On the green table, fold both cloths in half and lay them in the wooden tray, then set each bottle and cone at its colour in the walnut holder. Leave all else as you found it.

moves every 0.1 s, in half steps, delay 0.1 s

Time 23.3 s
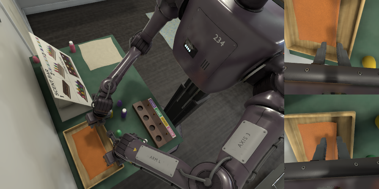C560 R462713315475596484581530550022e514646402 L488713272475596485581529550022e549598247

R565436533507502491512 L558434531505502491512
R582464543508502488500 L576462538506502487500
R596486548509502484500 L593486545509502482500e516492487
R604498549511504482500 L602498549511502480500e516500489
R604502549513504481500 L602500549511504480500e517506491
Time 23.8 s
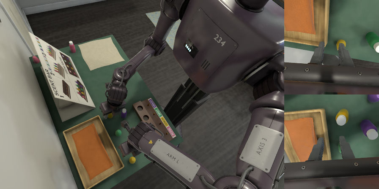C560 R483701325485598491585518550034e533650407 L507701282485598491585517550034e555590240

R600502548511504482500 L598500548511504482500e517506491
R591500543509504484500 L586500542509502484500e513506494
R564500531508502488500 L560500530506502487500
R538500518505500491500 L534500519503502491500
R516500507
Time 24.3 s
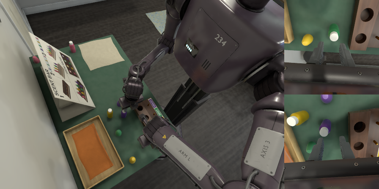C560 R505701336498600500588502548034e550648412 L529701292499600499588501548034e559591238

L503500504502500500500
R502500502
L502498502
B500499500
B499496500
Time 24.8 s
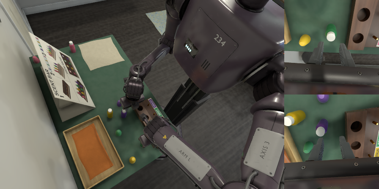C560 R506701336500600500588500548034e552648412 L530701293500600500588500548034e560592238

B499491500
B499484500
R499500506500500500500 B498478500
B498472500
B497466500
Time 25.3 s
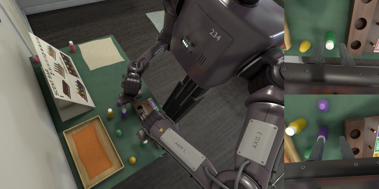C560 R503701343500600500588500548034e550648418 L527701300500600500588500548034e557591244

B497460500
B496455500
B496451500
B496447500
B496444500
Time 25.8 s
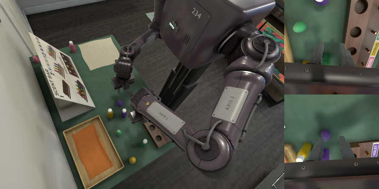C560 R492701366500600500588500548034e540648439 L516701322500600500588500548034e547592265

B495441500
B494438500
B494435500
B495434500
B495434500
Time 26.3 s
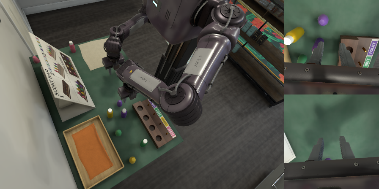C560 R478701397500600500588500548034e525648469 L501701353500600500588500548034e532591295

R498500502 B495434500
B495434500
B495435500
B494437500
B495440500
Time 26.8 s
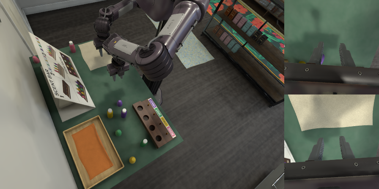C560 R461701430500600500588500548034e508648503 L485701386500600500588500548034e516591328

B495443500
B496446500
B496450500
B496455500
B496460500
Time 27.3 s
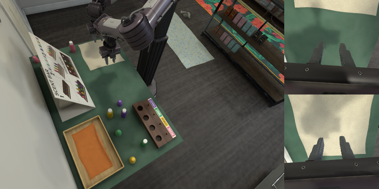C560 R448701458500600500588500548034e495648531 L471701414500600500588500548034e502591357

B497465500
B498471500
B498477500
B499483500
B499489500
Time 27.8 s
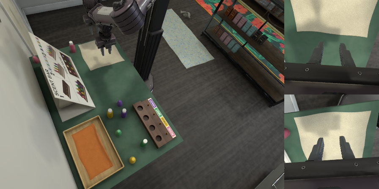C560 R440701473500600500588500548034e487648547 L464701429500600500588500548034e494591373

hold
hold
hold
hold
hold
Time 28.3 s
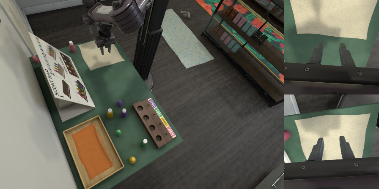C560 R440701474500600500588500548034e486648550 L464701430500600500588500548034e493591376

hold
R498512513 L500512512
R499528518 L499530518
R500552514 L500552514
R501572506 L501570504
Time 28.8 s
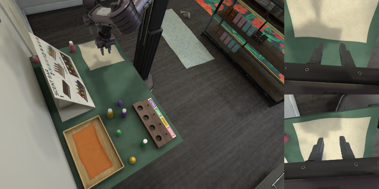C560 R440706476500600500588500548034e485648552 L463706433500600500588500548034e492594377

R500582502 L502582502
R500580500498500500500 L500580500e488542526
R500564502 L500564500e488532524
R502546502 L502546502
R502526502 L504526501
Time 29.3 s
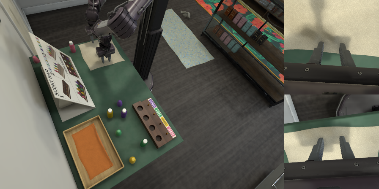C560 R439726477500600500588500548034e475648556 L463726433500600500588500548034e489605383

R502510502500500500489 L502510502500500500489
R502504500
R502504500500500500490 L502506502500500500490
R502506500
R500506500500500500490 L502506500500500500490e508510499
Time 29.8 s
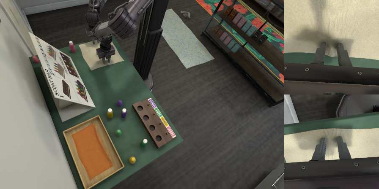C560 R439728477500600500588500548024e473648555 L463728433500600500588500548025e489607385

R500506500500500500490 L502506500500500500490e510510498
R500504502500500500490 L502506500500500500490
R500502502 L500504498500500500491
R500500502500500500492 L500502498500498500492
R502500502500500500492 L502502500500498500492
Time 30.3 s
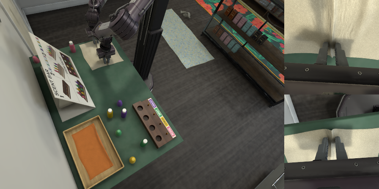C560 R439728477500600500588500548008e473648555 L463728433500600500588500548015e490608384

L502502500500500500493
R502500502500500500495
L502502502500500500495
hold
hold
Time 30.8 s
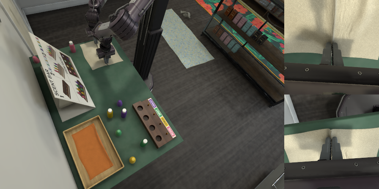C560 R439728477500600500588500548002e473648555 L463728433500600500588500548002e491608384

hold
R502488502 L502488500
R502470502 L502470500
R502442500 L502444500
R502422502 L504422501
R500410502498500502500 L502408502498500502500e504450475
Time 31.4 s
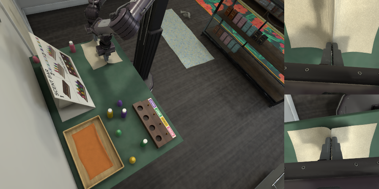C560 R439719477500600500588500548002e477648556 L463719433500600500588500548002e492605382

R500406502497498505500 L500406500496500503500e502448477
R498406500495498509500 L498406498493498507500e506452479
R496406501492496514500 L498406498492496514500e507454484
R498406500489496518500 L500406500489496520500e504454489
R502406502488496522500 L505406503487496520500
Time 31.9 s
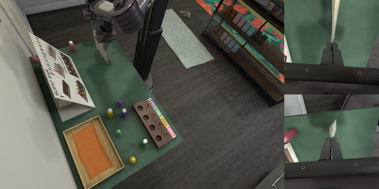C560 R439693476492599494586510550002e486647557 L463693432491600495586510550002e494591375

R512412508490496522500 L518410511487496520500
R519422513489496518500e471486542 L529420517487496519500e456448518
R518446511492498512500 L527444516490498514500e446448526
R514470508495498507500 L520468509493498507500e459466523
R507488503 Le480484514
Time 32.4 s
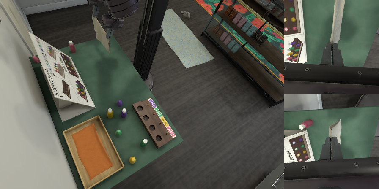C560 R442673478476596484582529550002e478643569 L468673435475596485582529550002e487579377

L504498499
hold
R502498500
hold
hold
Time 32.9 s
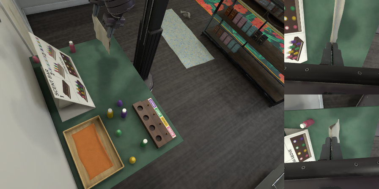C560 R443672478475596484581530550002e477642570 L469672435475596485581529550002e485577379

hold
hold
hold
R502500502 L504500499
hold
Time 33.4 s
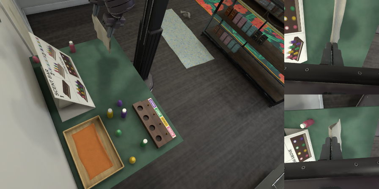C560 R442672478475596484581530550002e477642570 L469672435475596485581529550002e485577379

hold
hold
hold
B500503500
B500509500
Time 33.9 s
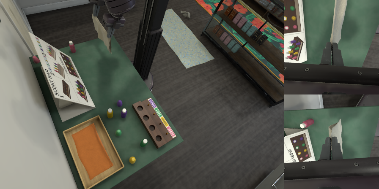C560 R443672478475596484581530550002e477642570 L469672435475596485581529550002e485577379

B501515499
B501520499
B501526499
B502532499
B502536498
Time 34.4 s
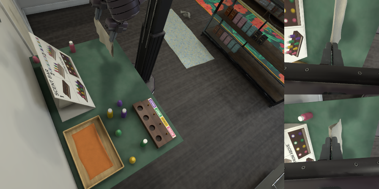C560 R447672469475596484581530550002e481642562 L474672426475596485581529550002e489577371

B502540498
B502545498
B502550498
B503553498
B503556498
